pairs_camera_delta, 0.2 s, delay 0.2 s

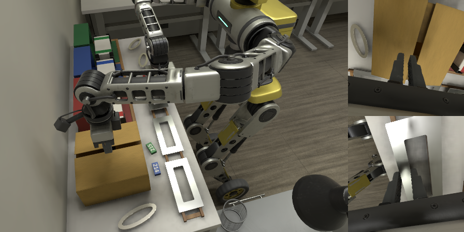R -53 -101 1003, 0 68 74, -96 20 -18, 19. L -181 83 672, -4 68 73, -25 -71 65, 10. Base. Camera 711, 0 -68 -74

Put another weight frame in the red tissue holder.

R: position x=-50 y=-51 z=-13 rotation rx=+0.0 ry=-0.1 rz=+0.0 grip=-19 | L: position x=+50 y=-34 z=+29 rotation rx=-0.6 ry=+14.1 rz=+14.2 grip=+9 | base forward=+0 left=+0 turn_left=+0.0
